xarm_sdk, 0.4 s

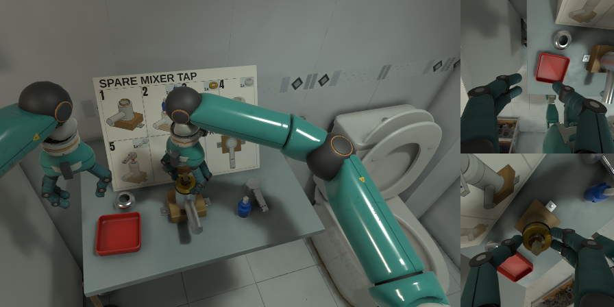R 559 30 952, 1 -1 -100, -74 -68 0, 43, tips 0 -32 145, 12 28 146, -12 28 146. L 535 253 1008, 0 1 -100, -1 -100 -1, 49, tips 0 33 145, 12 -32 146, -12 -33 146. Camera 77 139 1583, 63 -28 -73, -32 -94 9
right.set_servo_cartesian([559.1, 30.0, 951.9, -179.8, -0.7, -47.3])
right.set_gripper_position(289)
right.move_thumb(0.0, -31.9, 145.4)
right.move_index(11.5, 27.9, 146.2)
right.move_middle(-11.5, 28.0, 146.5)
left.set_servo_cartesian([534.9, 253.0, 1008.2, -179.7, 0.0, -0.8])
left.set_gripper_position(330)
left.move_thumb(0.0, 33.4, 145.2)
left.move_index(11.5, -32.4, 146.3)
left.move_middle(-11.5, -32.7, 146.4)

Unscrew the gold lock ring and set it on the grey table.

right.set_servo_cartesian([558.3, 30.7, 950.7, -179.8, -0.6, -58.1])
right.set_gripper_position(367)
right.move_thumb(0.0, -36.6, 145.4)
right.move_index(11.5, 34.6, 146.2)
right.move_middle(-11.5, 34.9, 146.5)
left.set_servo_cartesian([535.4, 252.9, 1007.6, -179.7, 0.0, -0.8])
left.set_gripper_position(331)
left.move_thumb(0.0, 33.8, 145.3)
left.move_index(11.5, -32.3, 146.2)
left.move_middle(-11.5, -32.3, 146.3)
